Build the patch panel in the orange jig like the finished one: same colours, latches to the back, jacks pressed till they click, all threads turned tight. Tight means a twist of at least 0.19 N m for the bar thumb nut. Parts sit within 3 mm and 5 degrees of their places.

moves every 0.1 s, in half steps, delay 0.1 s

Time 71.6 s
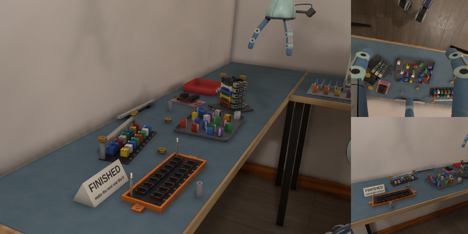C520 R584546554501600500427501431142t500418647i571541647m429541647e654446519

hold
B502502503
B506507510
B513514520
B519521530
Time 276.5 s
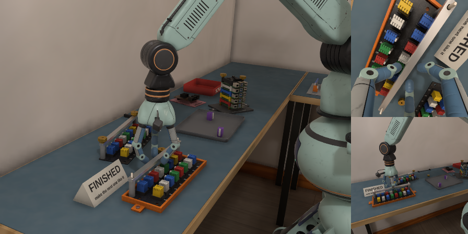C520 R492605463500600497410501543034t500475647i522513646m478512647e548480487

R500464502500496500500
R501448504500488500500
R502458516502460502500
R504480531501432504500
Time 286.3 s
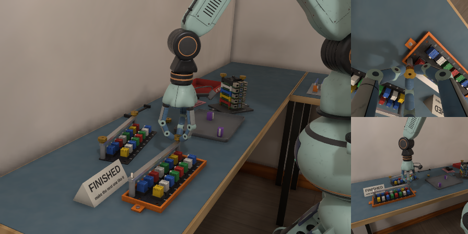C520 R506600489500600500464500407018t500483646i516509646m485508647e558468500

R500500498498618498500
R500500500500616500500
R500500498500620500500
R500500498498620500500
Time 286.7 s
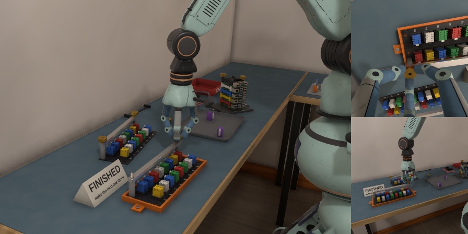C520 R506600489500600500405500468018t500483646i516509646m486508647e558468500

R500500500498618500500
R500500500500616500500
R500500500500618500500
R500500500500616500500
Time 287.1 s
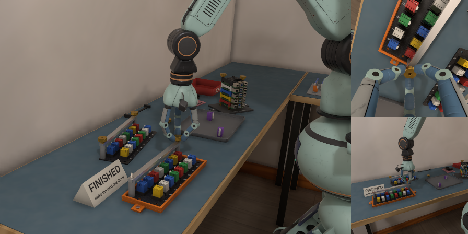C520 R506600488500600500415500553018t500483646i516509646m486508647e558468500

R498500500498618500500
R498500500498618500500
R500500502500618500500
R500500500500616500500
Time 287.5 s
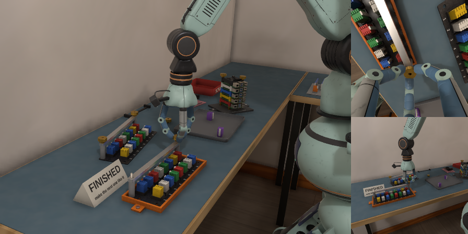C520 R506600488500600500487500599018t500483646i516509646m486508646e558468500

R500500500500618500500
R500500500500618500500t500505498i494497497m506496497
R500500500500618500500t500501500i499500500m501500500
R500500500500590500500t500498500i502501500m498501500
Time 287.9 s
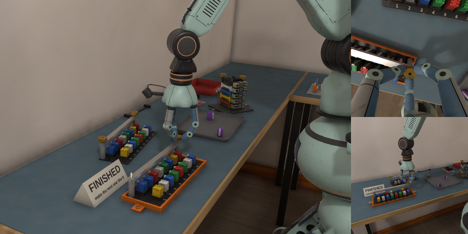C520 R506600488500600500569500573019t500483646i516509646m486508647e558468500

R502500500500544500500t500496500i503502500m496502500
Rt500492500i507505500m491504500
Rt500492500
Rt500495500i503503500m495503500
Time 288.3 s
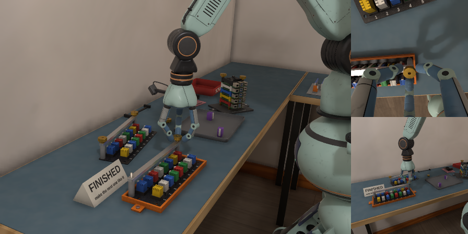C520 R506600488500600500587500549031t500476647i521512646m480511647e558468500

Ri501501500
R498500500500474500500
R498500502500428500500
R498500502500394500500
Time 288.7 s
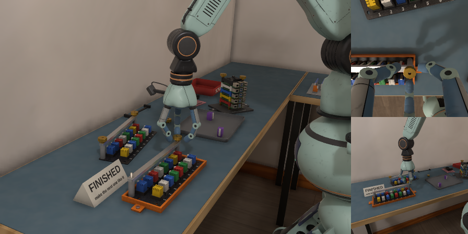C520 R506600488500600500579500562038t500473647i523514646m477513647e558468500

R500500500500384500500
R500500500502382500500
R498500502502382502500
R498500502500382500500
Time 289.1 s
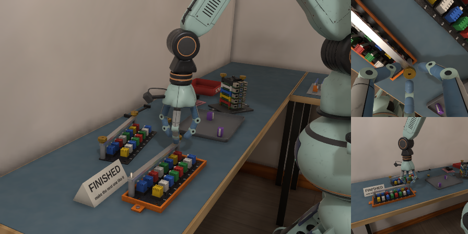C520 R506600489500600501504499600038t500473647i523514646m477513647e558468500

R500500500500382500500
R500500500500382500500
R500498500500380500500
R500500500502380500500
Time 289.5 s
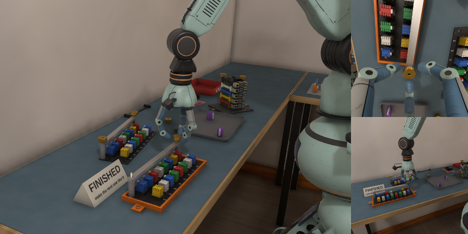C520 R506600489500600500426500567038t500473647i523514646m477513647e558468500

R500500500502382500500
R500500500500384500500
R500500500500382500500
R500500500502382500500
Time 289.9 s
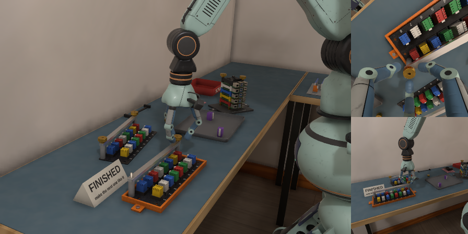C520 R506600489500600500401500485038t500473647i523514646m477513647e558468500

R500500500502382500500
R500500500500382500500
R500500500500382500500
R500500500502384500500
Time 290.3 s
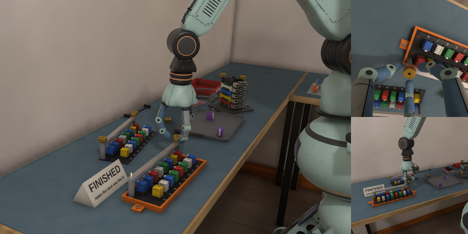C520 R506600489500600500449500414038t500473647i523514646m477513647e558468500

R500500500502382500500
R500500500502382500500
R500500500500382500500
R500500500500382500500
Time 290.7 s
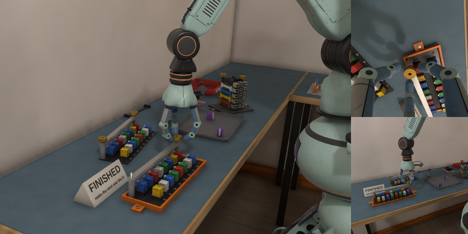C520 R506600489500600500535500406038t500473647i523514646m477513647e558468500

R500500500502384500500
R500500500502384500500t500505500i496498500m505497500
R500500500500380500500
R500500500500408500500t500505500i496498500
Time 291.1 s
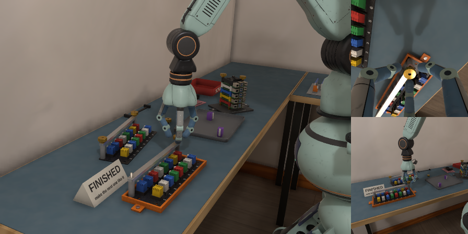C520 R506600489500600500594500467034t500475647i522513647m479512647e558468500

R500500500500454500500t500505500i496497500m505497500
Rt500505500i496497500m505497500
Rt500505500i496497500m505497500
Rt500505500i496498500m501500499
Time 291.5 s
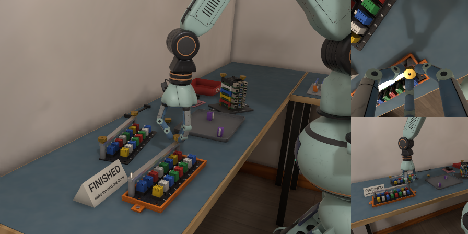C520 R506600489500600500600500498022t500481647i517510647m483509647e558469500

R500500500500528500500t500501500i499500500m503498499
R500502500500574500500t500505497i494497497m508496496
R500502500500604500500t500507496i491495495m512493494
R500502502500618500500t500508496i490495495
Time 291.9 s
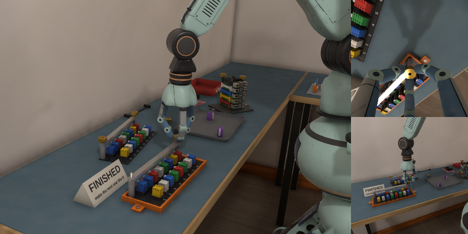C520 R506600488500600500593500462020t500483647i516509647m485509647e558468500

R500502502500618500500t500508496i489495494m511493494
R500500500498620500500t500509496i488494494m512492494
R500500500498618500500t500509496i487494494
R500500500500618500500
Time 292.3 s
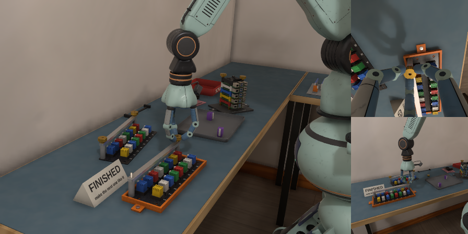C520 R506600489500600500530500405018t500483646i516508646m485509646e558469500

R500500500500618500500
R500500500498618500500
R500500500498616500500
R500500500500616500500
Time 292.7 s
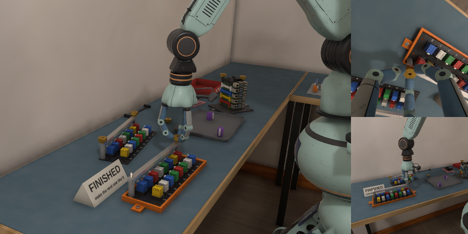C520 R506600489500600500445500417018t500483646i516508646m486508646e558469500

R500500500500616500500
R498500500498618500500
R498500500498618500500
R500500500498618500500
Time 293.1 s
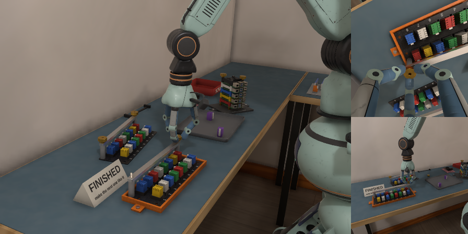C520 R506600489500600500401500489018t500483646i516508646m486508646e558469500

R498500500500618500500
R498500500500620500500
R498500500498618500500
R500500500498616500500
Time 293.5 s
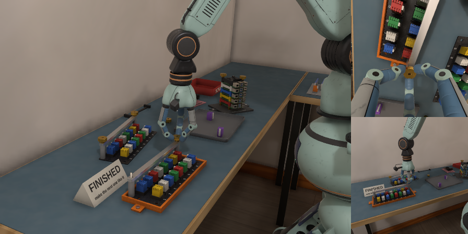C520 R506600489500600500429500570018t500483646i516508646m485508647e558469500

R498500500500618500500
R498500500500620500500
R500500500500616500500
R500500502500618500500
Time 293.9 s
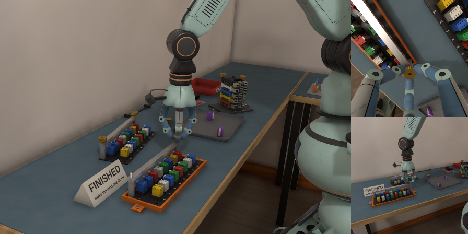C520 R506600489500600500509500600018t500483646i516508646m485508647e557469500

R500502502500620500500t500505498i493497497m506497497
R500500502498620500500t500501500i500500501m501500500
R500500502500590500500t500498500i502501500m498501500
R500502502500544500500t500496500i504502500m497502500
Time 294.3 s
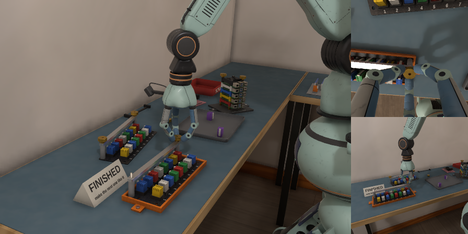C520 R506600489500600500582500558021t500482647i516509647m484509647e558469500

Rt500492499i508505499m493504499
R500500500t500492499i506504500m492505499
Rt500495500m495503500
Rm498501500
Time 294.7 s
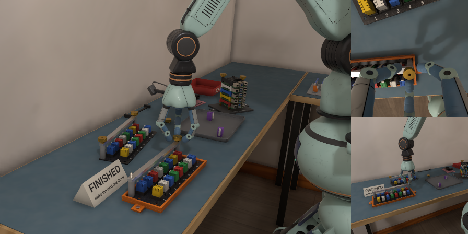C520 R506600489500600500587500548036t500474646i523512646m477513646e557469500

R500500500500474500500
R500500500502426500500m501500500
R500500500502394500500
R500500498500382500500
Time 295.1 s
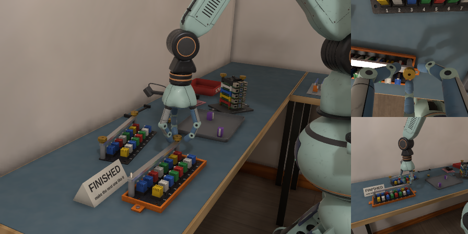C520 R506600489500600500565500576038t500473647i523513646m477513646e557469500

R500500498500382500500
R502498500500384500500
R502498500500382500500
R500500500500382500500
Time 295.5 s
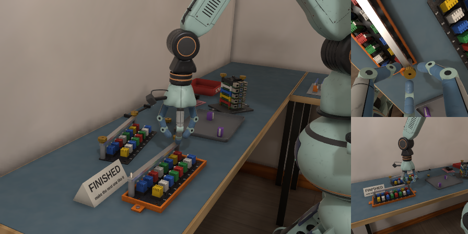C520 R506600488500600500482500598037t500473647i523513646m477513646e558469500

R500500500500382500500
R500500500502384500500
R500500500502384502500
R500500500500382500500
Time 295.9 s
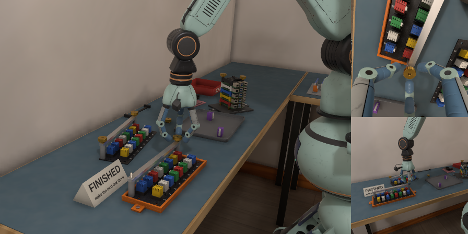C520 R506600488500600500413500549037t500473647i523513646m477513646e558468500

R500500500500382500500
R500500500500382500500
R500500500502382500500
R500500500502380500500
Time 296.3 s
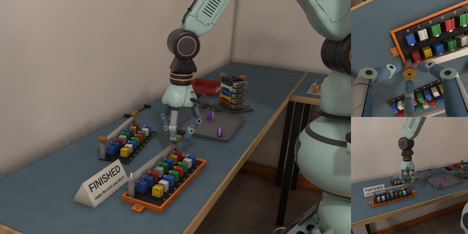C520 R506600488500600500407500464037t500473647i523513646m477513646e558468500

R500500500502382500500
R500500500500384500500
R500500500500384500500
R500500500502382500500
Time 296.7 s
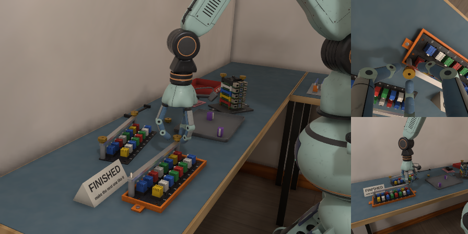C520 R506600488500600500468500405037t500473647i523513646m477513646e558468500

R500500500502380500500
R500500500500382500500
R500500500500382500500
R500500500502382500500
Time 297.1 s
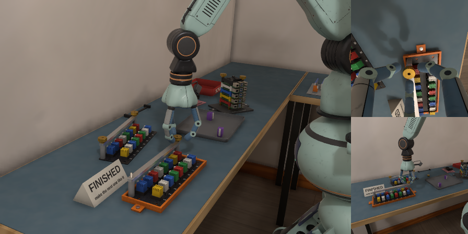C520 R506600488500600500553500415037t500473647i523513646m477513646e558468500

R500500500502382502500t500505500i496498500m504498500
R500500500500382500500
R500500500500410500500t500505500i496498500m504498500
R500500500500456500500t500505500i496498500m504498500
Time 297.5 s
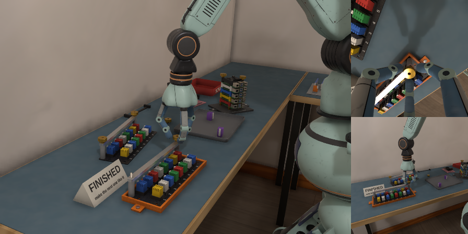C520 R506600488500600500599500486030t500477647i520511646m480512646e558468500

R500500500500488500500t500505500i496498500m504498500
Rt500505500i496498500m504497500
Rt500501500i496498500m504497500
Ri499500500m502499500
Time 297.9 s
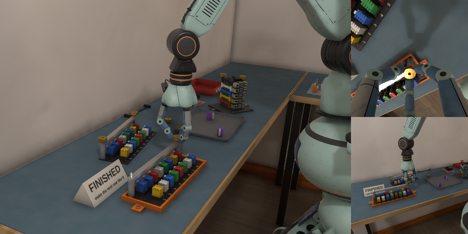C520 R506600488500600500600500497022t500482647i517510647m484510647e558469500

R500500500500526500500t500505498i495497498m504497498
R500502500500574500500t500509496i491495495m509495495
R500502500500606500500t500510496i489494494m510494494
R500502500500616500500t500508496i491495495m508494495
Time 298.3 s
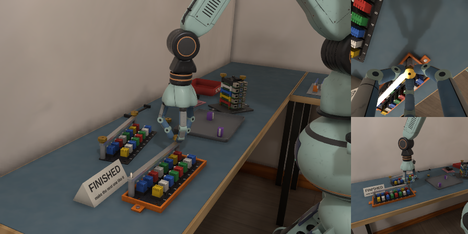C520 R506600488500600500593500462019t500482647i515509646m485509646e558469500

R500502500498618500500t500509496i490494495m509494495
R500500500498620500500t500510496i489494495m510493495
R500500500500620500500i489493494m510492494
R500500500500618500500
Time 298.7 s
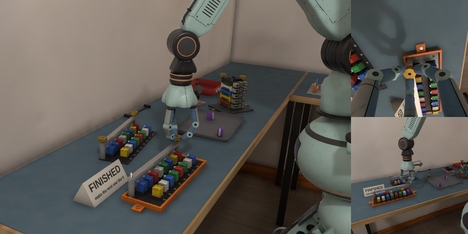C520 R506600488500600500529500404019t500483646i515509646m485509646e558469500

R500500500498616500500
R500500500498616500500
R500500500498618500500
R500500500498618500500
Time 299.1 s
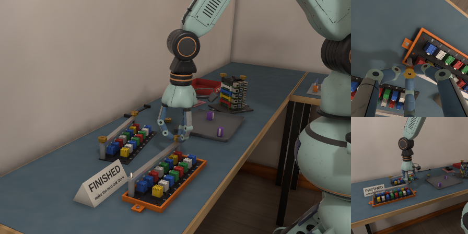C520 R506600489500600500445500417019t500483647i515509646m485509646e558469500

R500500500498616500500
R500500500500616500500
R500500498500618500500
R500500498498618500500
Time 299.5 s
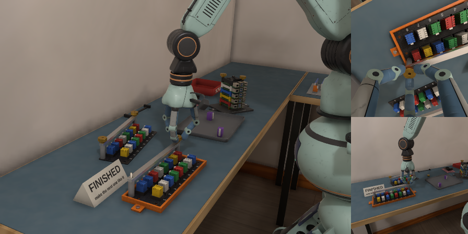C520 R506600489500600501401500490019t500483647i515508646m485509646e558469500

R500500500498616500500
R500500500498618500500
R500500500500620500500
R498500500500620500500
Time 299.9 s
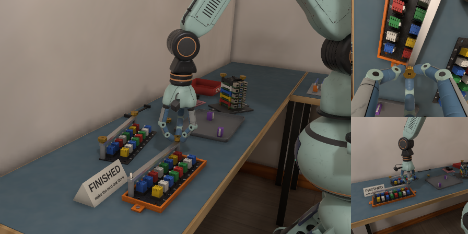C520 R506600488500600500429500570019t500483647i515508646m485509646e558469500

R498500500498618500500
R500500500498618500500
R500500500500618500500
R500500500500616500500
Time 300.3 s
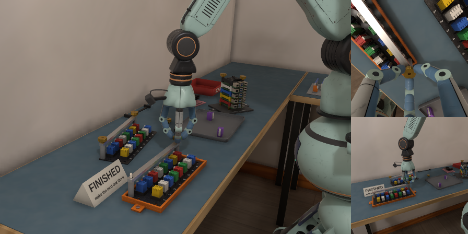C520 R506600488500600500509500600019t500483647i515508646m485509646e557469500

R500500500500618500500t500505498i494497498m505496498
R500500502500618500500t500499500i499500500m501500500
R500500502500590500500t500498500i502501500m498501500
R500502500500544500500t500496500i504502500m497502500
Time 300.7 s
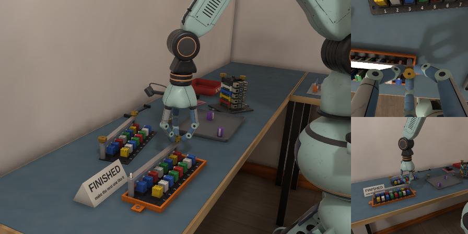C520 R506600488500600500581500558021t500481647i516509647m484509646e558469500

R500502500t500492500i507504500m493504500
Rt500492499m493504500
R500500500500500500500t500496499m495502500
Rt500499500
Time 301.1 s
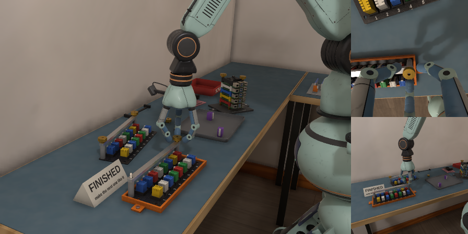C520 R506601488500600500587500549036t500473647i522512647m478513646e557469500

R500500500500474500500
R500500500500426500500
R500498500500394500500
R500498500502382500500
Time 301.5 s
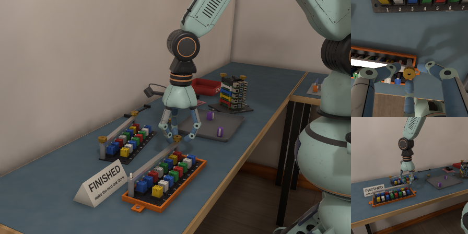C520 R506601488500600500564500576037t500473647i523513647m477513646e557469500

R498500500502382500500
R498500500500382500500
R500500500500382500500
R500498500500382500500
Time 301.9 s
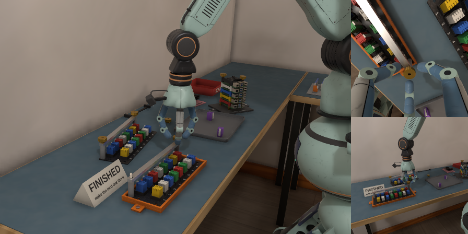C520 R506600488500600500482500598037t500473647i523513647m477513646e557469500

R500500500500384500500
R500500500500382500500
R500500500502382500500
R500500500502380502500
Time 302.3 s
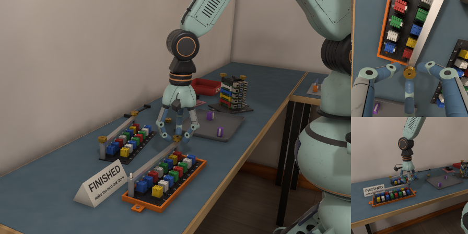C520 R506600488500600500413500549037t500473647i523513647m477513646e557469500

R500500500500382500500
R500500500500384500500
R500500500500382500500
R500500500502382500500
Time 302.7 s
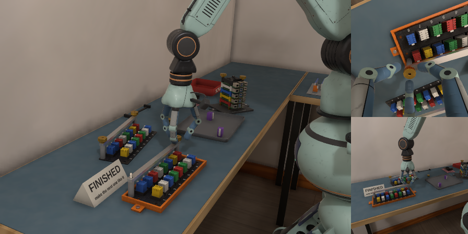C520 R506600488500600500407500463037t500473647i523513647m477513646e558469500

R500500500502384500500
R500500500502382500500
R500500500500384500500
R500500500500380500500
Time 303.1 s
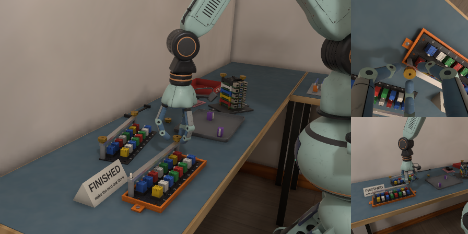C520 R506600488500600500469500405037t500473647i523513647m477513646e558469500

R500500500502380500500
R500500500502382500500
R500500500500380500500
R500500500500382500500
